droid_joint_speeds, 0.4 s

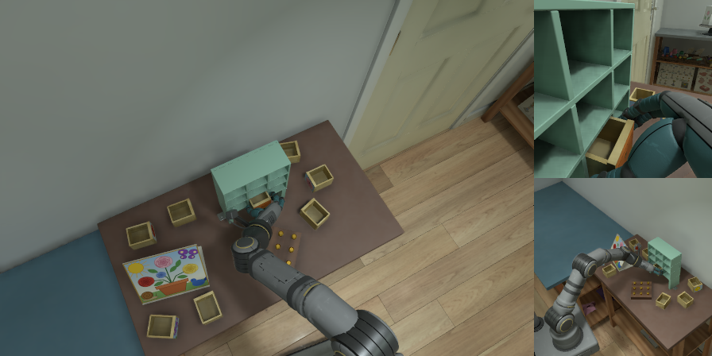R joints -17 40 10 86 104 -55 -11, 636 105 110, 68 9 -73, 14 -99 0, 59, tips 13 3 104, 20 74 106, 6 75 106. Torso joints 493. Base. Camera 290 235 1098, 38 -16 -91, -34 -94 2

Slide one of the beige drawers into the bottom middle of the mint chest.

[-0.02, -0.12, 0.00, 0.20, -0.03, 0.01, 0.10, 0.23, -0.003, 0.000, 0.000, 0.000, 0.005, 0.000, 0.000, 0.004, 0.000, 0.000, 0.000, 0.000, 0.000]
